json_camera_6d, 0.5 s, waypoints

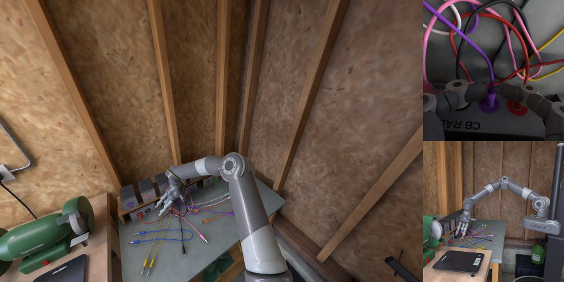R -228 398 930, -11 79 60, -79 29 -53, 16, tips 0 -20 157, 30 124 157, 0 19 160, -30 123 159. Base. Camera 847, 0 -87 -49
{"arm": {"position": [-0.228, 0.398, 0.930], "rotation": [0.597, 0.533, -0.600, -0.795, 0.292, -0.532], "gripper": 0.016, "thumb": [0.000, -0.020, 0.157], "index": [0.030, 0.124, 0.157], "middle": [0.000, 0.019, 0.160], "ring": [-0.030, 0.123, 0.159]}, "base": [0.000, 0.000, 0.000]}

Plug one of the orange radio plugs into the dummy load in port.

{"arm": {"position": [-0.198, 0.391, 0.908], "rotation": [0.676, 0.494, -0.547, -0.727, 0.327, -0.604], "gripper": 0.017, "thumb": [0.000, -0.021, 0.158], "index": [0.030, 0.125, 0.157], "middle": [0.000, 0.019, 0.161], "ring": [-0.030, 0.126, 0.156]}, "base": [0.000, 0.000, 0.000]}
